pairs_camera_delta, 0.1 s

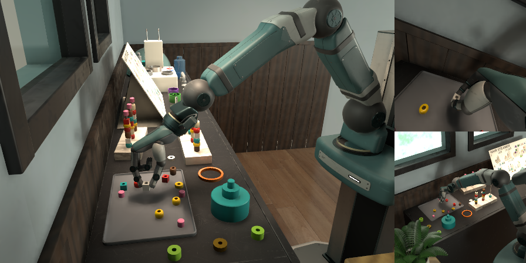R -118 119 743, -3 100 5, -100 -4 8, 3, tips 16 34 124, 16 60 125, 7 44 68. Base. Camera 454, 0 -92 -39

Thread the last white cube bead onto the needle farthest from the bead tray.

position x=+11 y=-37 z=+28 rotation rx=+0.0 ry=+2.8 rz=+1.2 grip=-3 thumb thumb_x=+1 thumb_y=+10 thumb_z=-3 index index_x=+2 index_y=-9 index_z=-3 middle middle_x=+0 middle_y=+0 middle_z=-2
